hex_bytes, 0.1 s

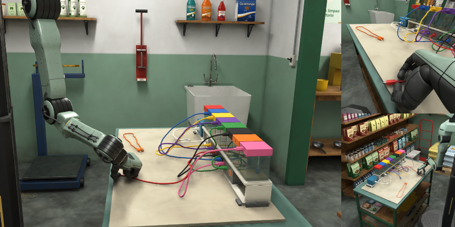R -186 578 1265, -29 88 37, 72 -5 69, 5, tips 22 39 129, 24 73 130, 8 52 89, -13 48 79. Base. Camera 595, 0 24 97, 100 -2 0

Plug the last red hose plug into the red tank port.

7EF7FE827800800800F52800800800800800800800800800800800800800800800
